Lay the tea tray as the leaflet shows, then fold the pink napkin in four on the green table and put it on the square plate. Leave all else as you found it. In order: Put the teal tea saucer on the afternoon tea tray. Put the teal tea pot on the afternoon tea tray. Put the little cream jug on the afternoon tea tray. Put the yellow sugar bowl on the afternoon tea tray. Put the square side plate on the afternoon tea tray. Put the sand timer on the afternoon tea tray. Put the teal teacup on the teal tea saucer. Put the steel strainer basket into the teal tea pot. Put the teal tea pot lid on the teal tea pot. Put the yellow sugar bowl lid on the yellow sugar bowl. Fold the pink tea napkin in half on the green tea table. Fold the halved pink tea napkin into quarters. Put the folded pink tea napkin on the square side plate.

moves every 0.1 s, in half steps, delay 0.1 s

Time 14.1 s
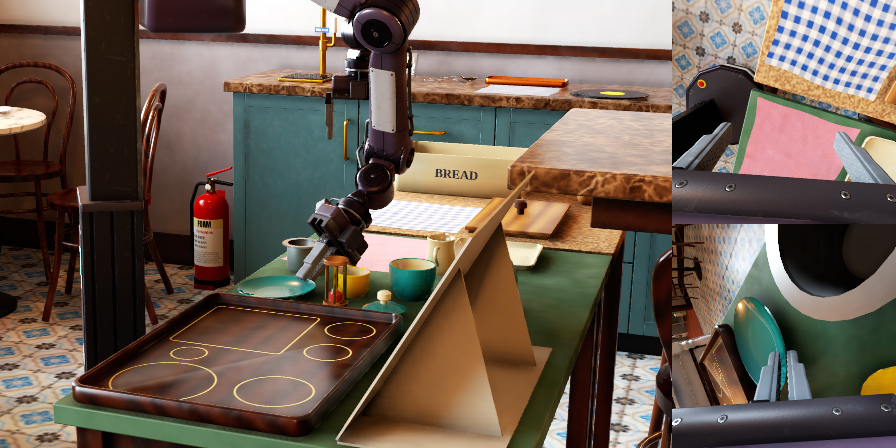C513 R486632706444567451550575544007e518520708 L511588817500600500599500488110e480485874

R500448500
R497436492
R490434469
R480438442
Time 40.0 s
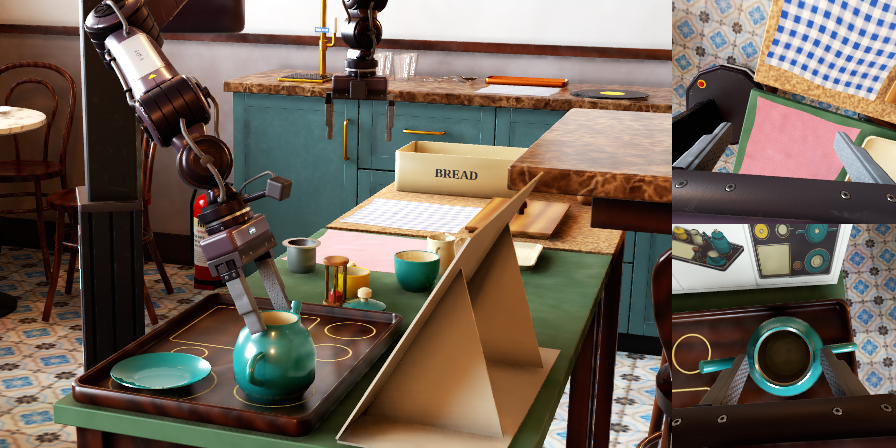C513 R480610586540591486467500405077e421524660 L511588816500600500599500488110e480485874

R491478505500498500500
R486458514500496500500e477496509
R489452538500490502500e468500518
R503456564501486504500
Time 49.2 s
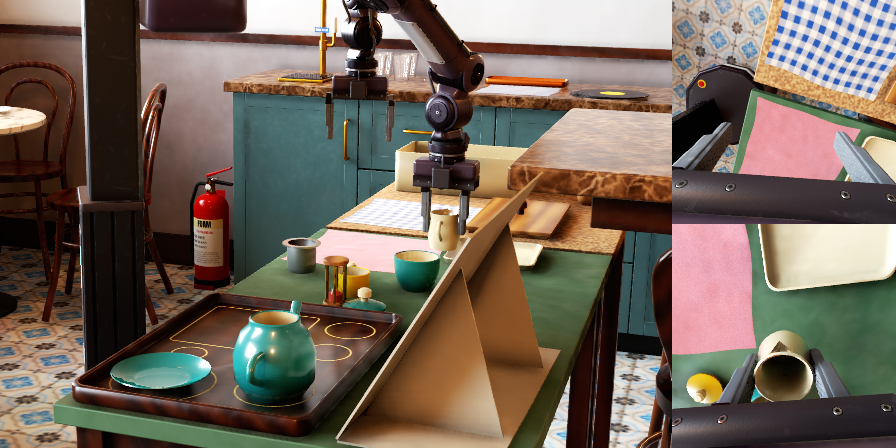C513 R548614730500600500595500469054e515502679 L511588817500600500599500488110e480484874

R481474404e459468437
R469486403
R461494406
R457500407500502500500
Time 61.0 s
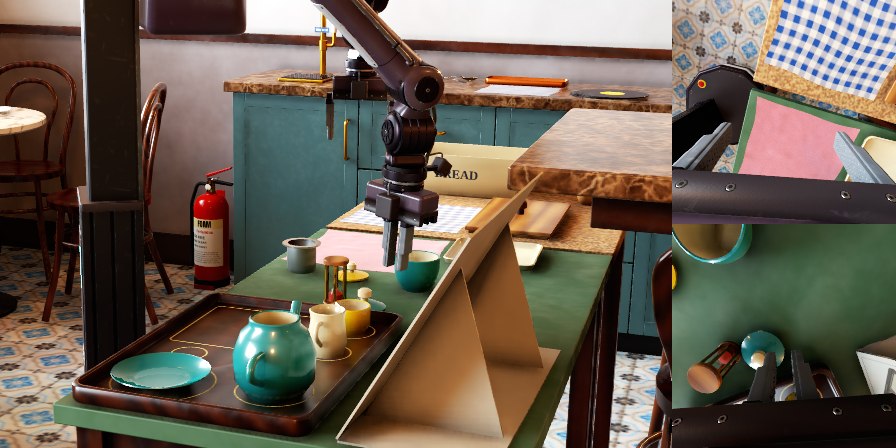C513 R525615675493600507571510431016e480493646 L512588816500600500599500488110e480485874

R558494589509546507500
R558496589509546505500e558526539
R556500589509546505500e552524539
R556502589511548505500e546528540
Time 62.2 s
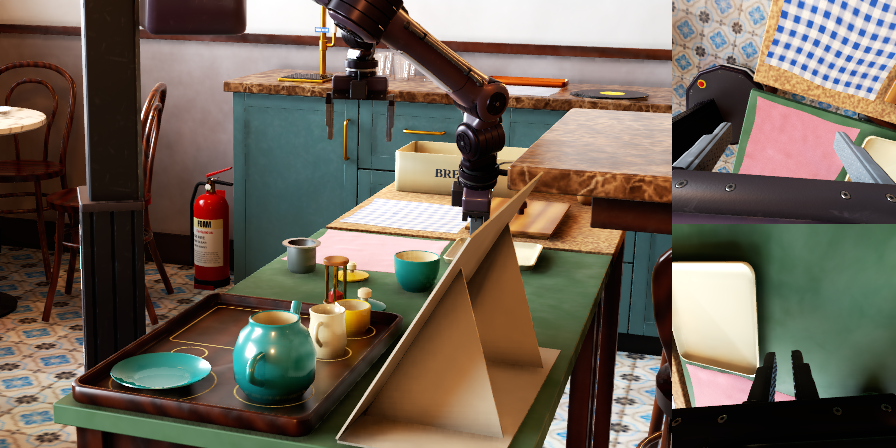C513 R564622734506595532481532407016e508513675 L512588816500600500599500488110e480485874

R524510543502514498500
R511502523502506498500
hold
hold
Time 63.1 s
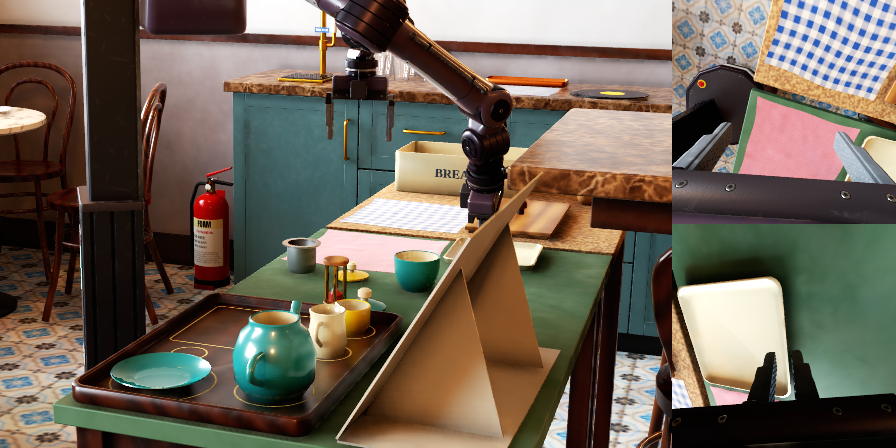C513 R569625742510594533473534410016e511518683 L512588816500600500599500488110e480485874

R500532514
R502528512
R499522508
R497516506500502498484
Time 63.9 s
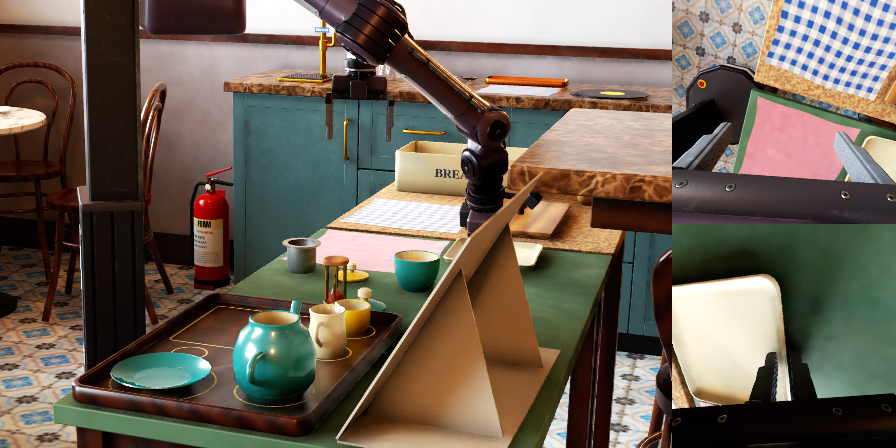C513 R570634745510594533473534410006e511523690 L511588816500600500599500488110e480485874

hold
hold
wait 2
R496482499
R489464493
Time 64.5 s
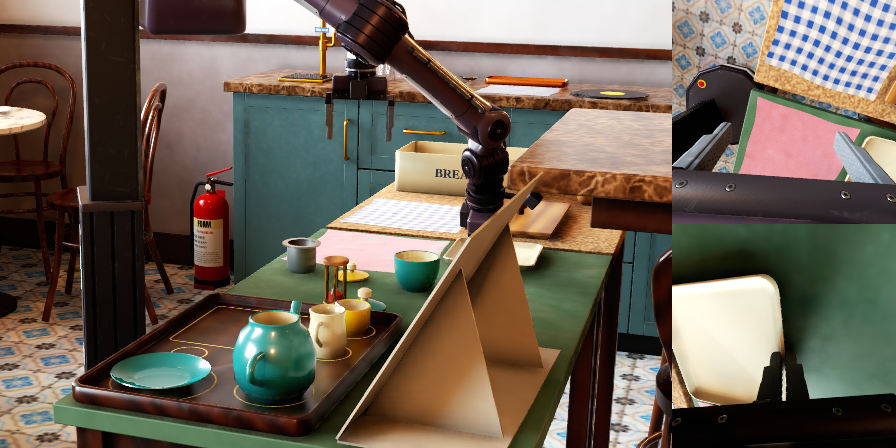C513 R570634745510594532473534410004e512523690 L511588816500600500599500488110e480485874

R473446481
R451442462e478462424
R434446446e466460416
R423454438e455464417
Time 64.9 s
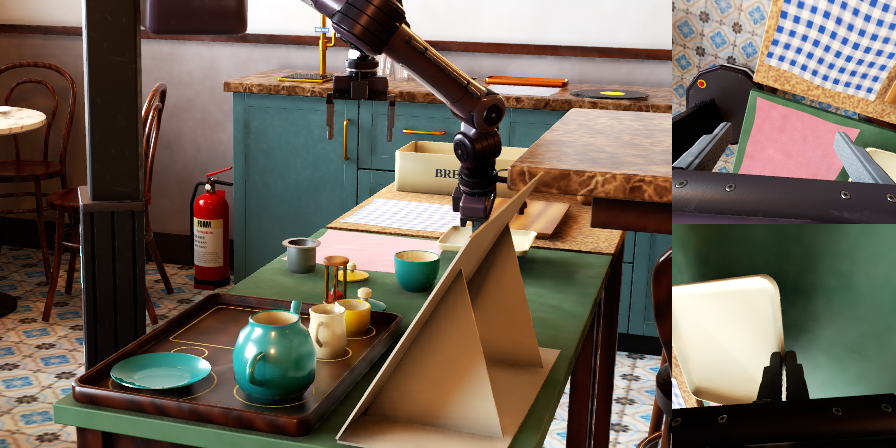C513 R564625740510594532473533410004e508517678 L512588817500600500599500488110e480485874

R420462434e445462421
R420466432e442458429
R420470430502502500500e441454437
R422474428
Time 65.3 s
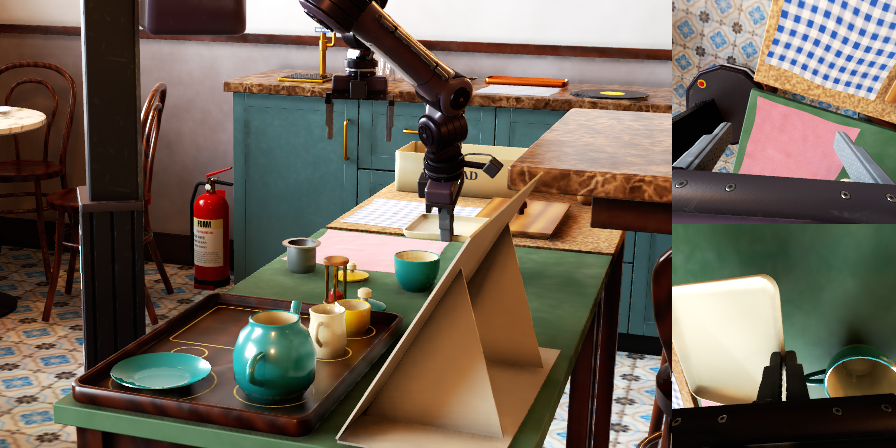C513 R547616725510594532473534410004e496508659 L511588816500600500599500488110e480485874

R421476426
R421478426
R421482426
R421486424
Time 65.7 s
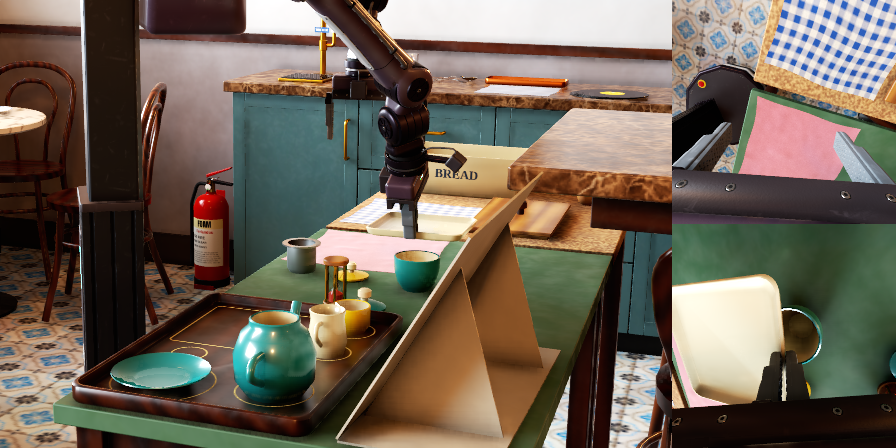C513 R530611708510594532472534410004e481496647 L511588816500600500599500488110e480485874

R423486424502502500500
R423486424
R423490422
R423490420e453454496
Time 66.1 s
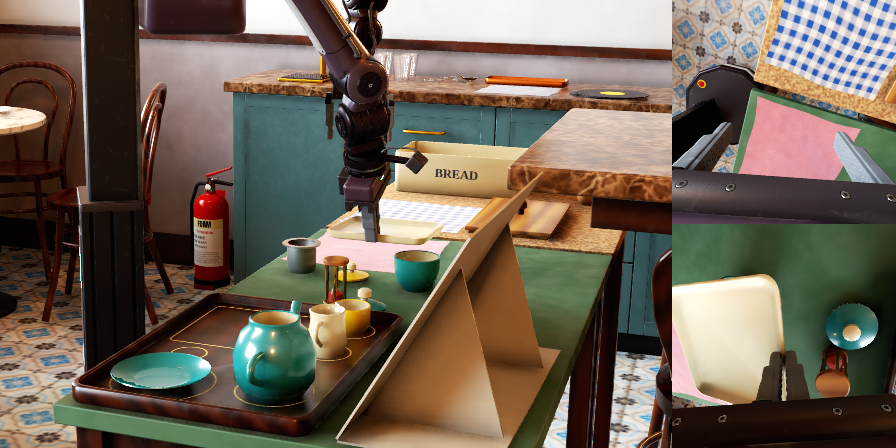C513 R513608691511594532471534411004e468482642 L511588816500600500599500488110e480485874

R425490421500502500500
R425492421
R423494420
R425496419502502500500
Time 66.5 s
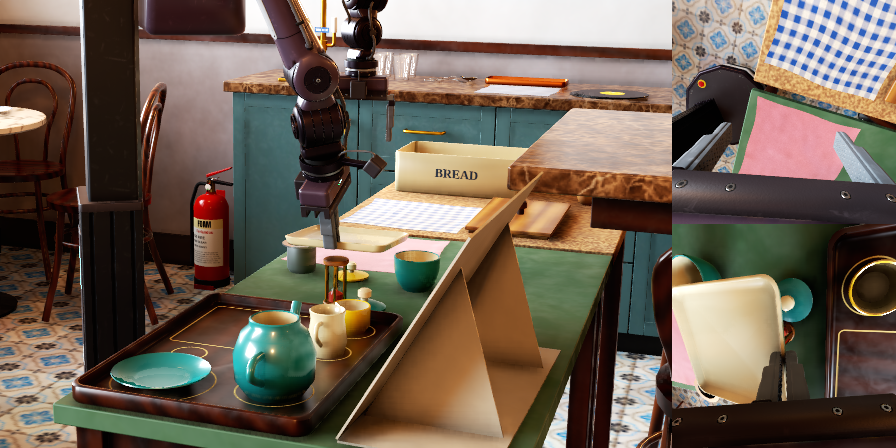C513 R496607673511594532470534411005e458472642 L511588816500600500599500488110e480485874

R427502419
R427508421
R427516419
R429524421
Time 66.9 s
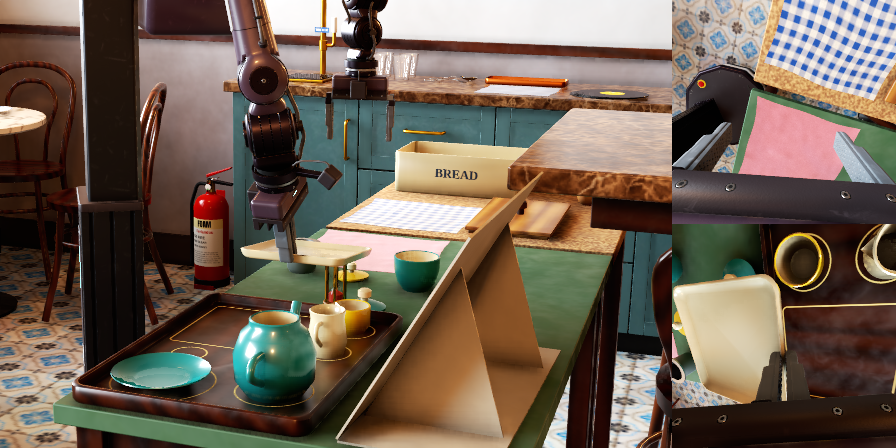C513 R480608654511594532470534411005e456468643 L511588816500600500599500488110e480485874

R433534422
R437544424500502500500
R449550436e556588498
R461550453
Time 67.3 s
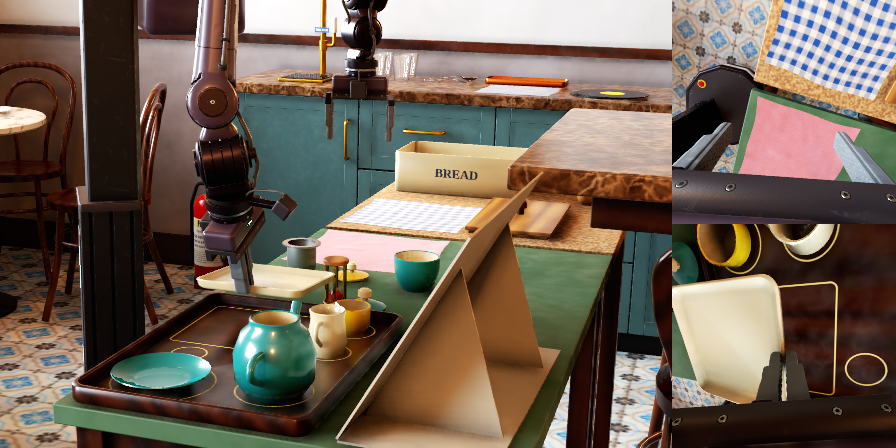C513 R465616636511594532469534411005e461478642 L511588816500600500599500488110e480485874

R477548477
R491542495e520576513
R494532503e501548508
R494522503
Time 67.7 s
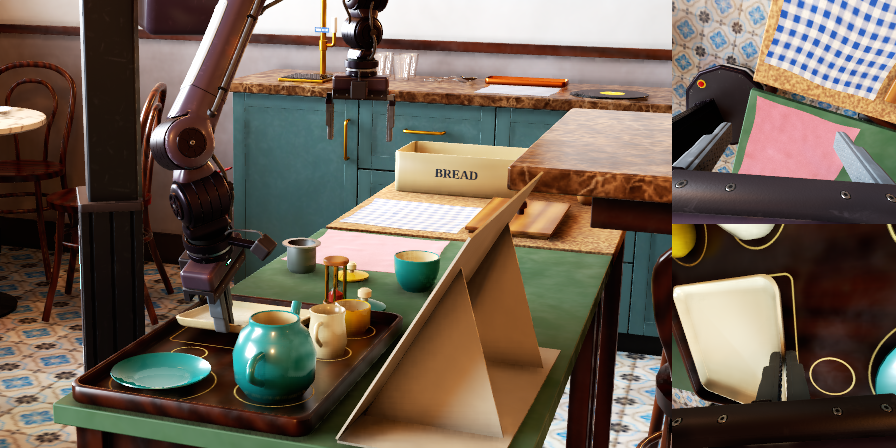C513 R460627629511594533469534411004e471498644 L512588816500600500599500488110e480485875

R498516502
R499514504500500498511
R499506504
R501504506
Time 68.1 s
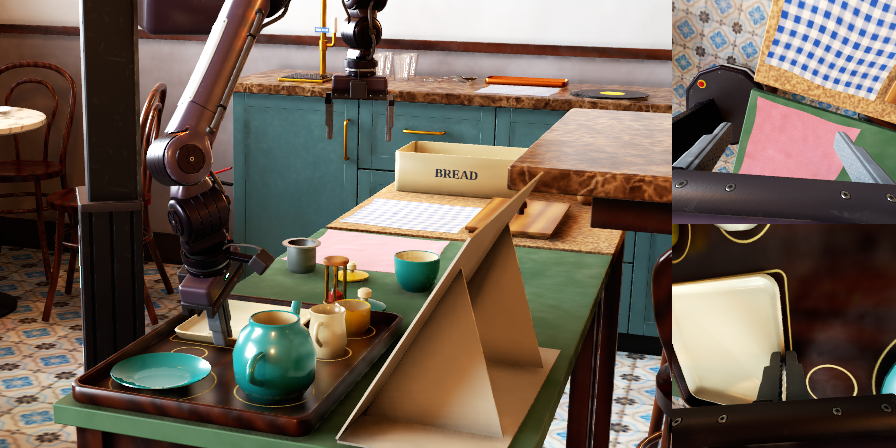C513 R459631630511594532469534411004e471503645 L511588816500600500599500488110e480485875

Re496498499
hold
hold
hold
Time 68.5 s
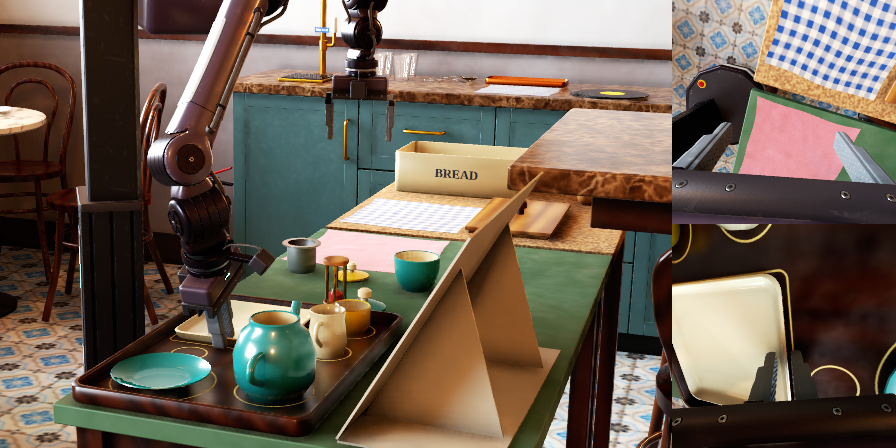C513 R460632630511594532469534411014e470503645 L511588816500600500599500488110e480485874

hold
R498502502
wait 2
R496484497500498500500
R495466493500498500540
R504452503496494501540
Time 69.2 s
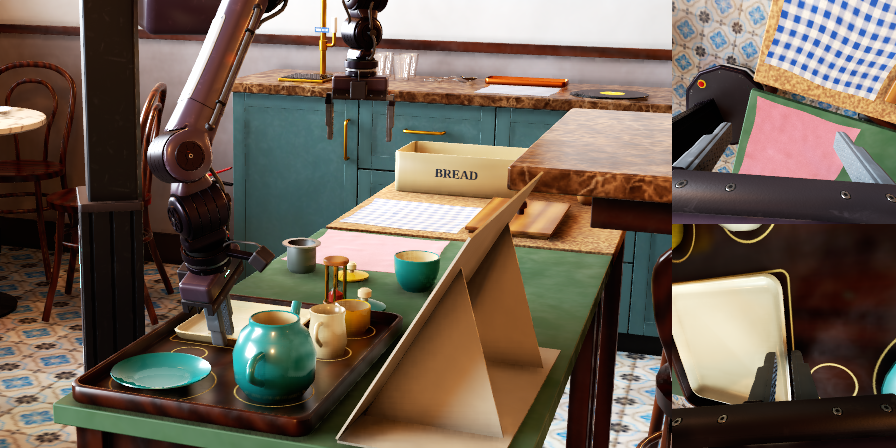C513 R459629629511594532470534411015e470501645 L512588816500600500599500488110e480485874

R517446524494488501540
R531446548492482503540
R541450567490478503535e486406502
R546456574488474504500
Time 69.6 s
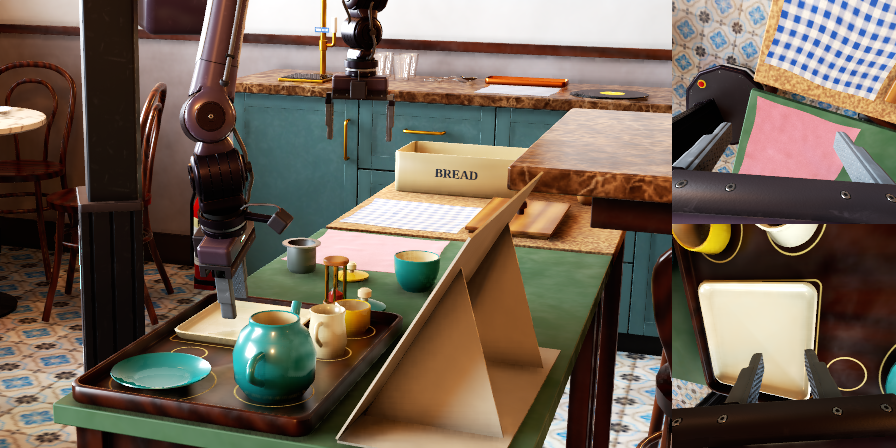C513 R465618636507596528478529407050e466481642 L511588816500600500599500488110e480485875

R546464574486472504500
R552470574486470500500
R550474574486470500500
R551478576486470500500
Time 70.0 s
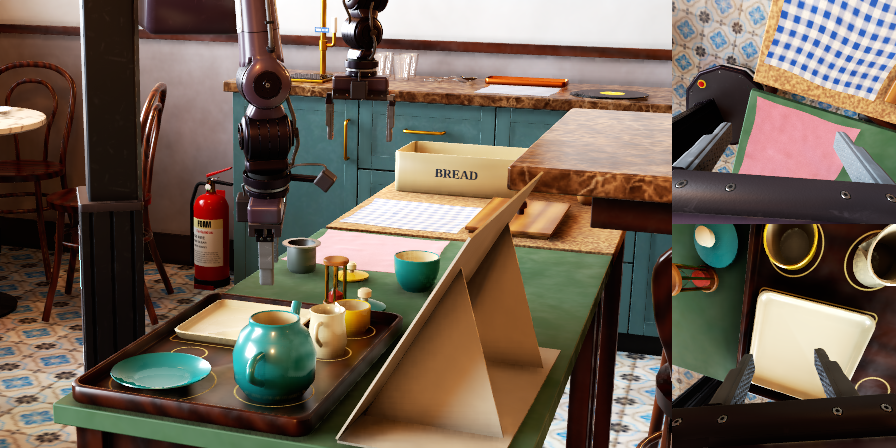C513 R476611653500598518500518402064e465468644 L512588816500600500599500488110e480485874

R553484578486472500500
R553490578486474498500
R555496577488474498500
R553502576490476497500
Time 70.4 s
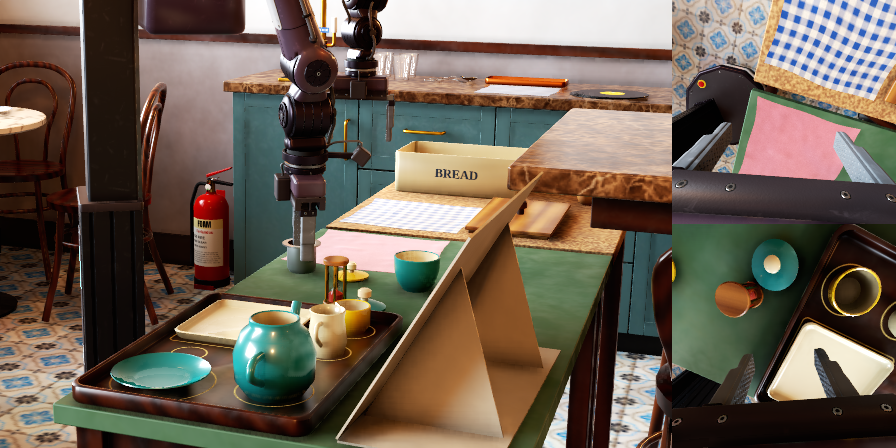C513 R488608670499600507521507403064e466469644 L511588816500600500599500488110e480485874

R550504570490480497500
R538504557494486497500
R526502541496492499500
R513500520498496498500
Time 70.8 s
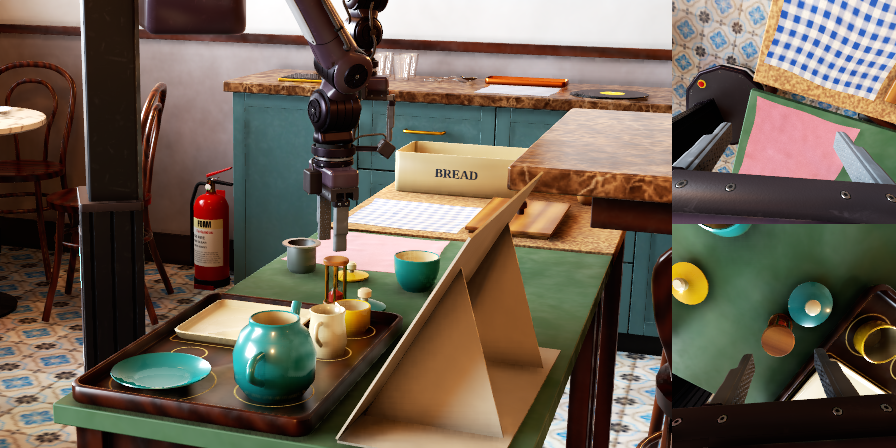C513 R499609684500600501534501406064e470481643 L512588816500600500599500488110e480485874

R501500506
hold
hold
R496520501
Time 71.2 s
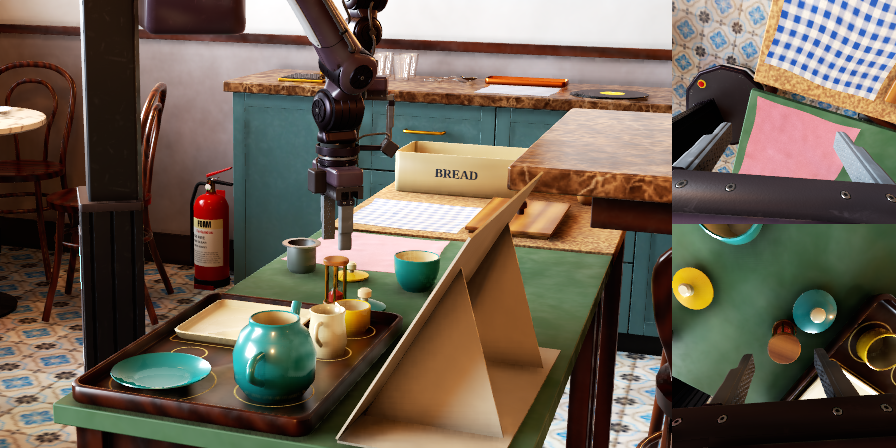C513 R500609685500600500535500406064e471483643 L511588816500600500599500488110e480485874

R496538501
R496542503
R498536502
R498528500
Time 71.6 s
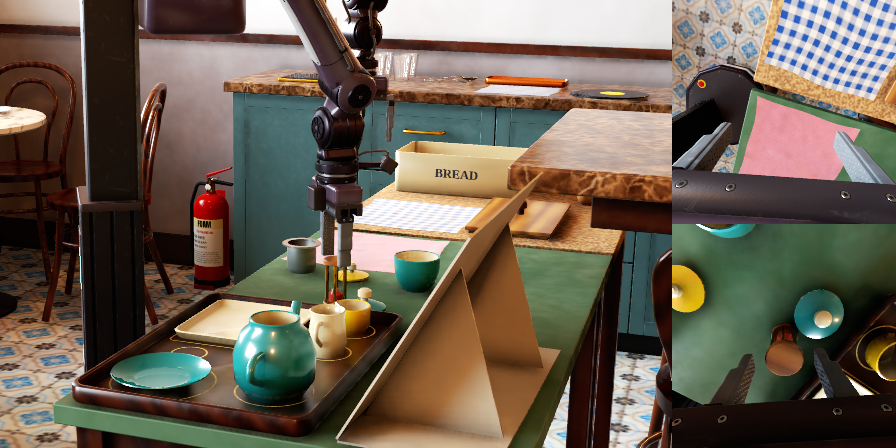C513 R500617685500600500535500406064e473489644 L512588816500600500599500488110e480485874

R496520501
hold
R498500502
hold
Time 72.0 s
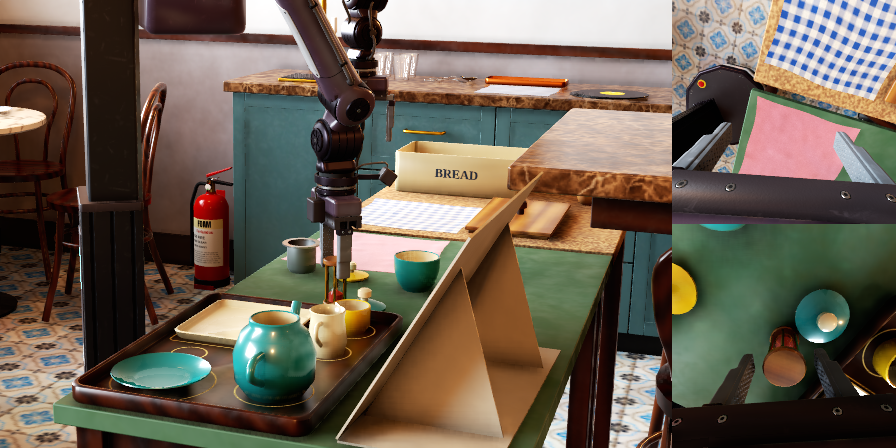C513 R500621685500600500535500406064e474493644 L511588816500600500599500488110e480485874

R498498502500498500460
R498498500500498500460
R498498500500500500460
hold
R498498502500500500460
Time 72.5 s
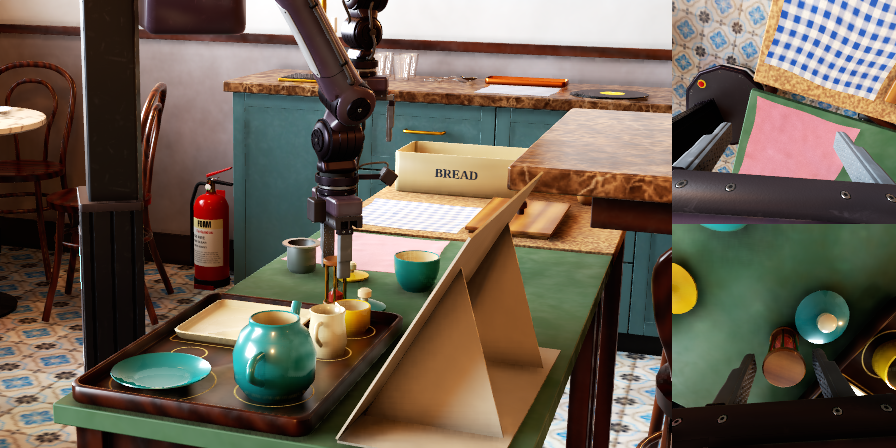C513 R500621685500600500536500407053e474493644 L512588816500600500599500488110e480485874

R498500502500500500460
hold
hold
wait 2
R496484501
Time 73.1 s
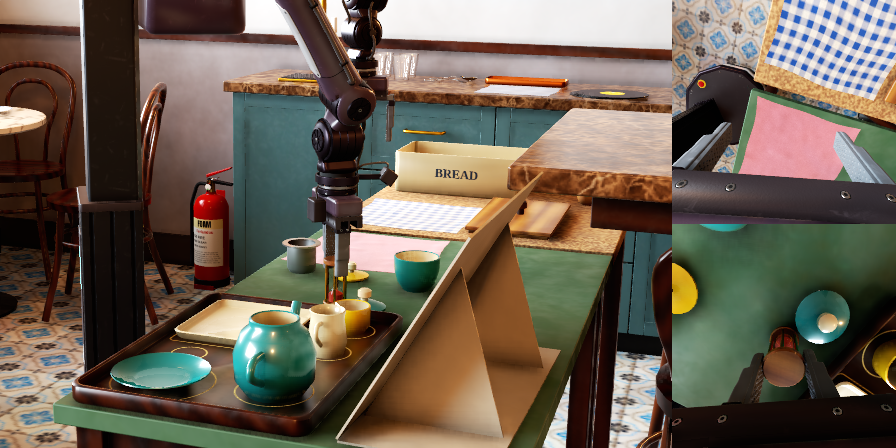C513 R500621685500600500536500407041e474493644 L511588816500600500599500488110e480485874

R490466499
R469454494
R448450487
R431454469
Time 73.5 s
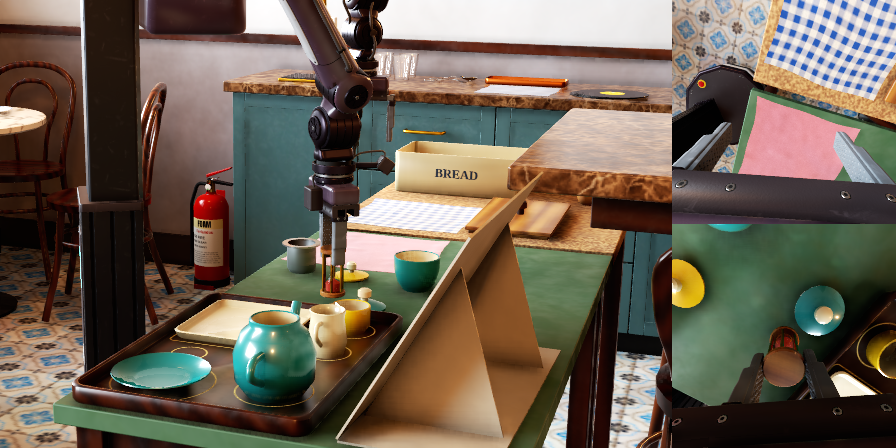C513 R497615684500600500536500407041e472486643 L512588816500600500599500488110e480485874

R425462450
R434474430
R444484417
R448492410
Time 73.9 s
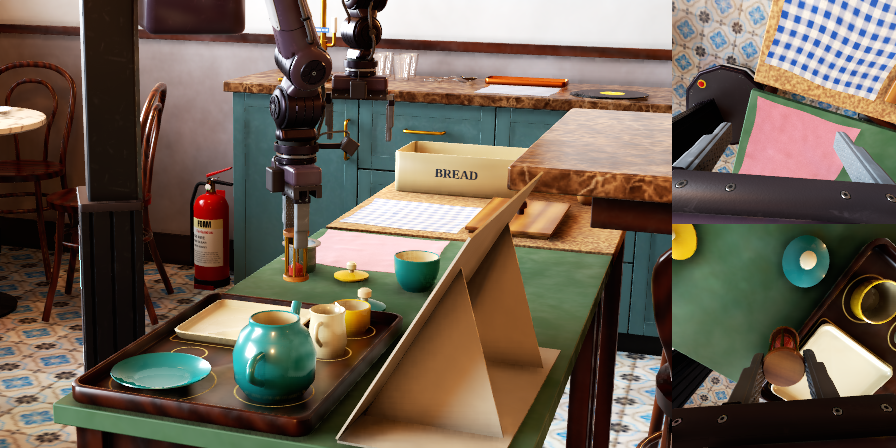C513 R482607674500600500536500407041e467469644 L511588816500600500599500488110e480485874

R448496410
R444498413e491482505
R440500417
R440504417
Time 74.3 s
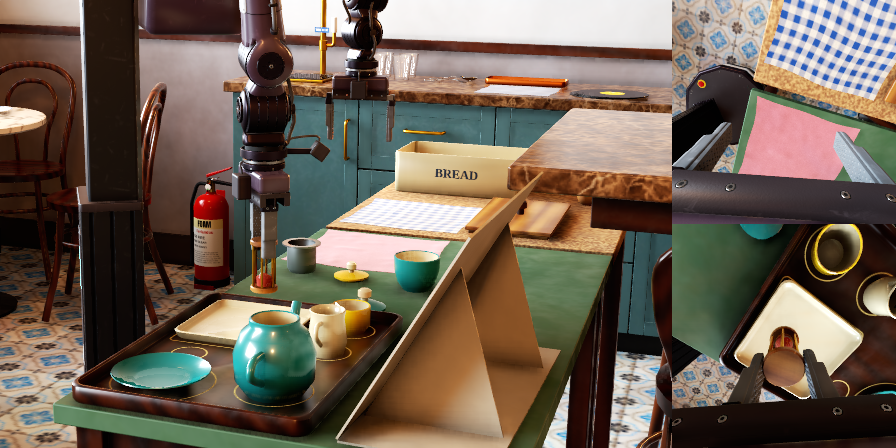C513 R471606653500600501536501407041e465461646 L512588816500600500599500488110e480485874

R438506415
R441512419
R443516421
R448520432
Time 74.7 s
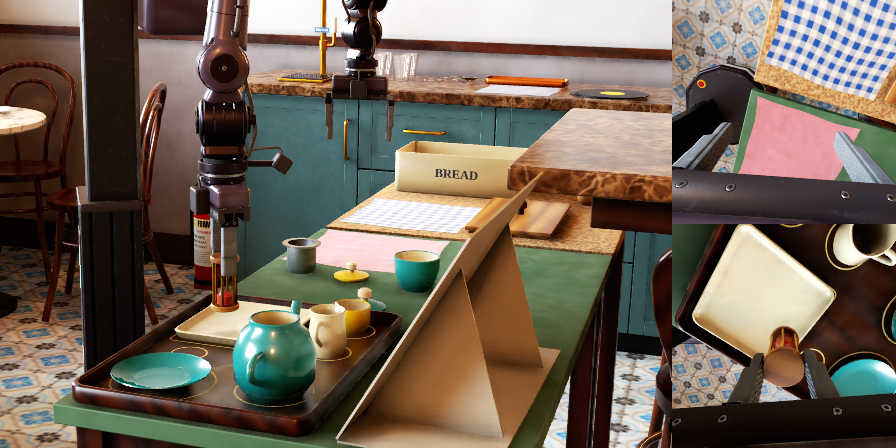C513 R458608635500600501536501407041e466464645 L511588816500600500599500488110e480485874

R459522449
R471526466
R481526480
R489524491
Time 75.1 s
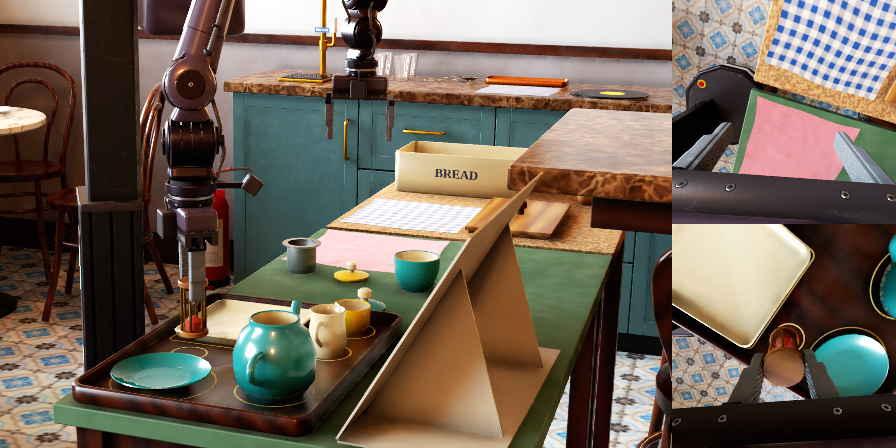C513 R449613622500600501536501407041e467473643 L511588816500600500599500488110e480485875

R494520497
R496516501
R498512500498500500513
R498506500
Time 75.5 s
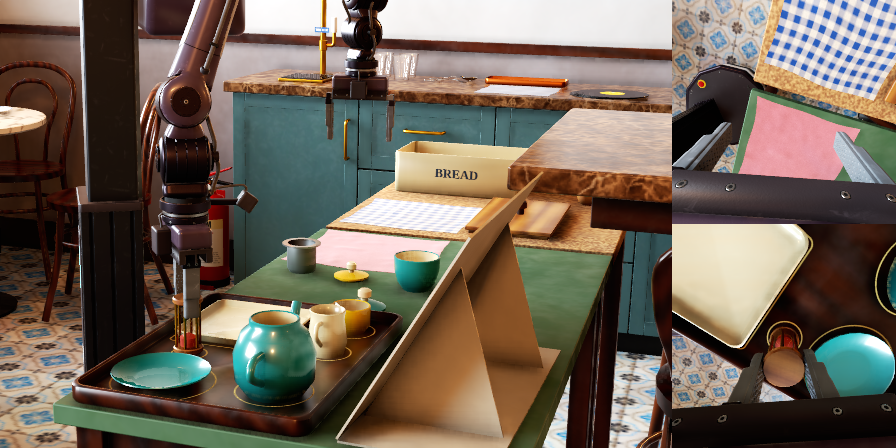C513 R448618621500600501536501407041e468479643 L512588816500600500599500488110e480485875

hold
hold
hold
hold
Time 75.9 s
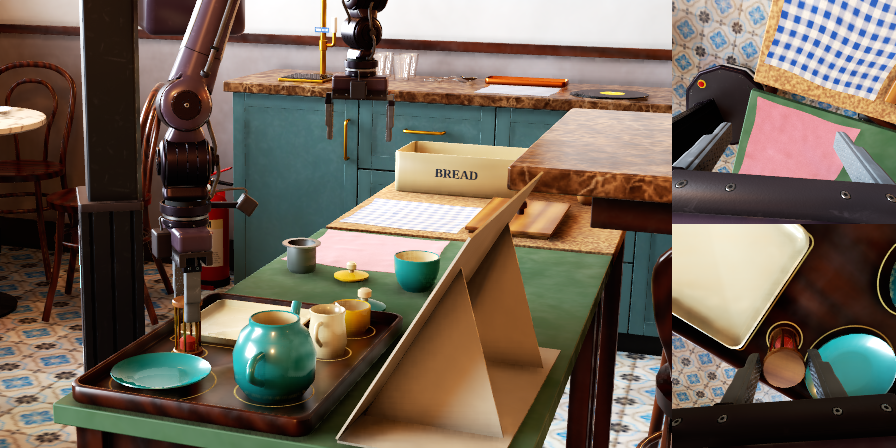C513 R448619621500600500536500407054e468480643 L511588816500600500599500488110e480485874

hold
hold
hold
R498478502
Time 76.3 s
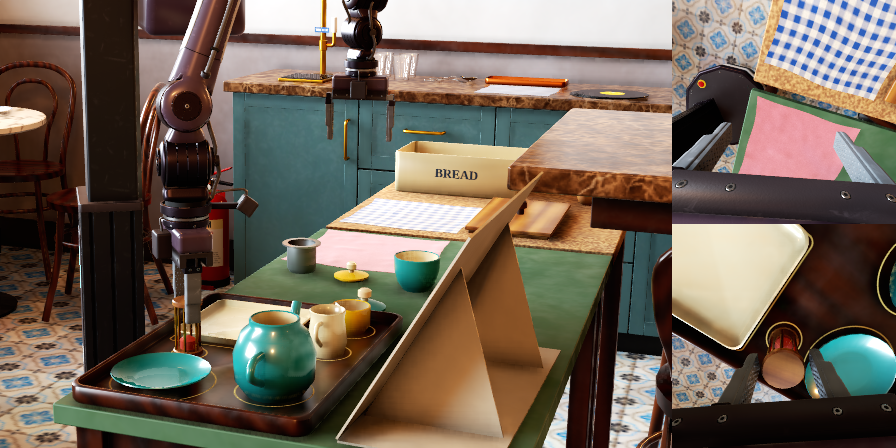C513 R448619621500600500536500407054e468480643 L511588816500600500599500488110e480485875

R500458502500500500540
R508452511500500500540
R519458524502498498540
R538474545500496498540
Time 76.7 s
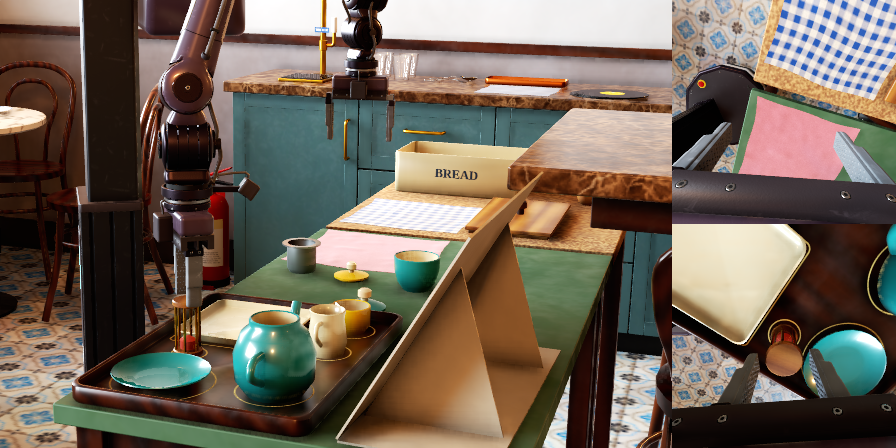C513 R449612622499600500536500407054e467472643 L511588816500600500599500488110e480485875

R557492563500496500535
R568504574500494500500
R571508575500494500500
R569510576500494500500
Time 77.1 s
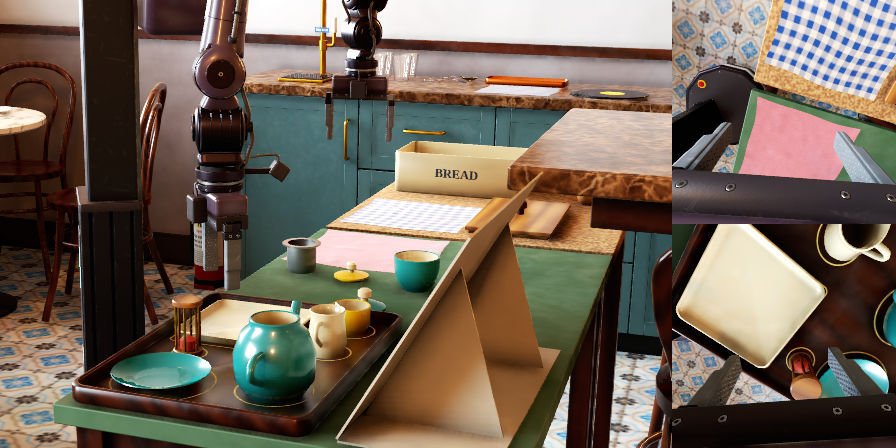C513 R461609634500600500539500408097e466465645 L511588816500600500599500488110e480485874

R571508575500494500500
R569504577500492500500
R569502577500492500500
R571502577500492500500
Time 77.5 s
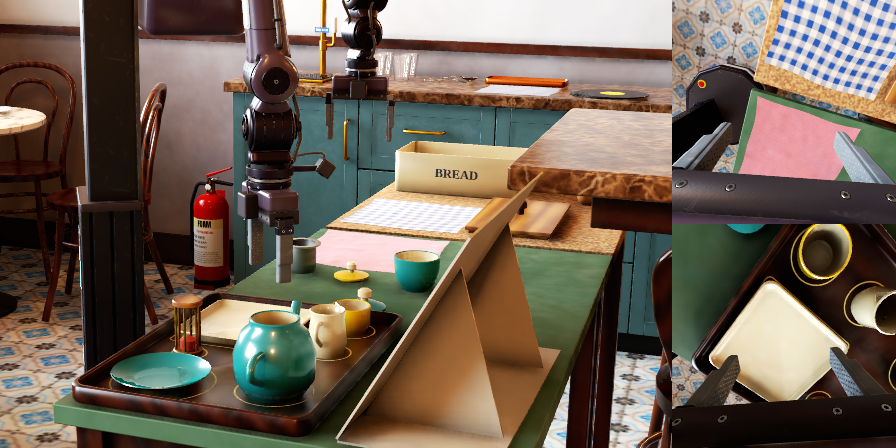C513 R477611651500600500544500410097e467467645 L511588816500600500599500488110e480485874

R571502577502492500500
R569504576500492500500
R571504575500492500500
R571502577500492500500
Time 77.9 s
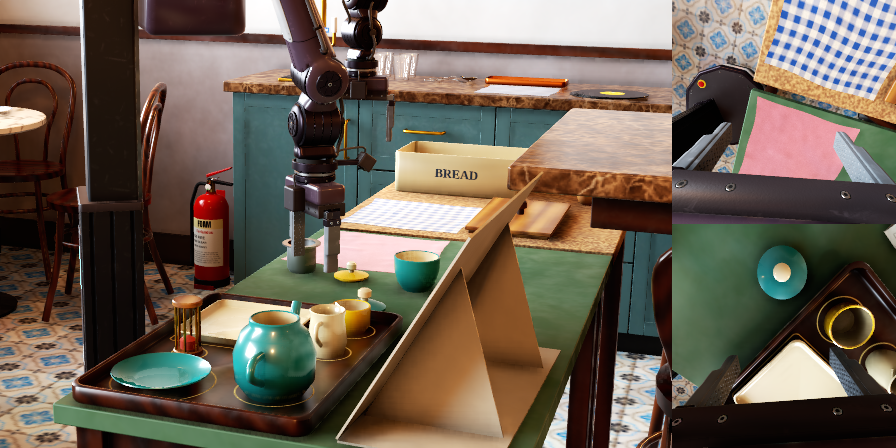C513 R493612668500600500550500413097e469475643 L512588816500600500599500488110e480485874

R571502575500494500500
R571504575500494500500
R571504577500492500500
R569502577500492500500
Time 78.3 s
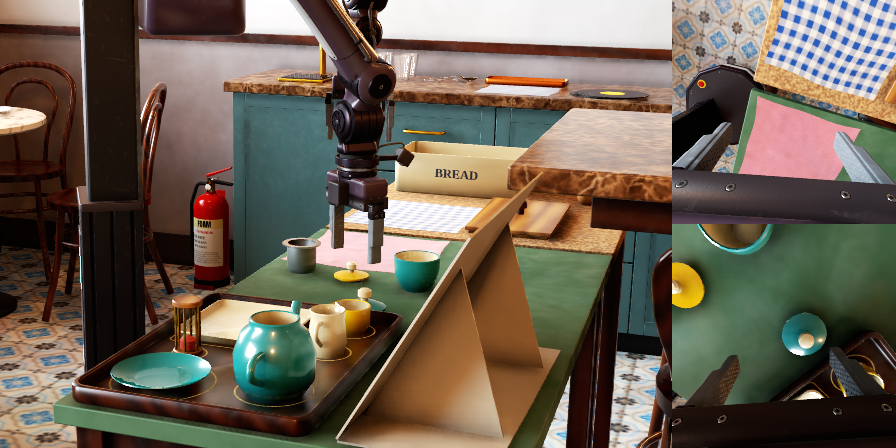C513 R510613685500600500554500416097e474491644 L511588816500600500599500488110e480485874

R569502577500494500500
R569504576500496500500e555570545
R564504570498496498500
R550500556498496498500
